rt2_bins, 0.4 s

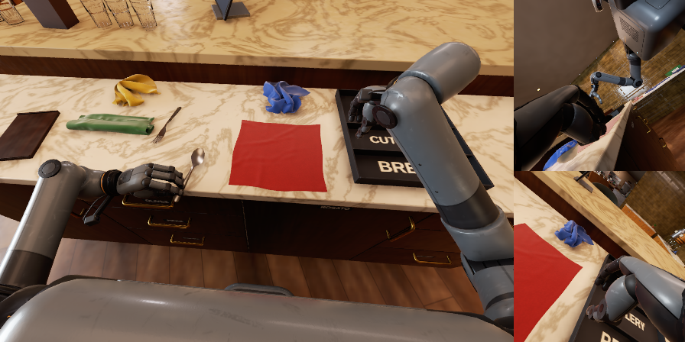R 534 -220 142, -1 0 -100, 100 1 -1, 41, tips 17 18 124, 26 75 124, 6 75 124, -15 75 121. L 356 231 44, 11 -81 -58, -8 57 -82, 0, tips 17 -40 122, 24 -55 124, 6 -58 124, -14 -57 120. Base. Head 5 56. Camera 121 6 511, 56 5 -83, 8 -100 0

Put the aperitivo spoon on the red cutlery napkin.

0 128 128 128 128 128 128 148 128 128 128 128 128 128 128 128 128 128 128 128 148 116 145 133 128 145 255 128 128 128 128 128 128 128 128 128 128 128 128 128 128 128 128 128
